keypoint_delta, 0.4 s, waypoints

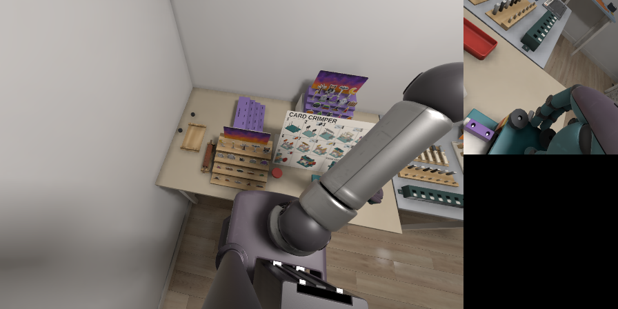R 563 767 173, 0 100 0, 98 0 -19, 27, tips 16 27 125, 24 67 126, 7 69 126, -10 40 66, -21 39 60. Base. Camera 881, 0 90 43, 100 0 0

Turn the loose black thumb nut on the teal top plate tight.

R513500462504501500496501501t499499500i499500500m499496498r500500500l500500500 B500500500
